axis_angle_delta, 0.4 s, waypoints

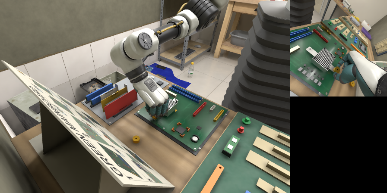R 443 -424 30, 0 0 -100, 22 98 0, 9, tips 15 30 124, 15 63 126, 6 43 75, -10 40 66, -21 39 59. Base. Camera 848 -298 441, -72 -29 -62, -38 92 1

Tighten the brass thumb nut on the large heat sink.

position: 0.0 0.0 0.0; rotation: -0.01 0.01 -1.00 27.5; gripper: 0.0; thumb: 0.2 1.3 -0.4; index: 0.3 -1.8 -0.5; middle: 0.0 0.0 -0.3; ring: 0.0 0.0 -0.2; little: 0.1 0.1 -0.2
base: 0.0 0.0 0.0
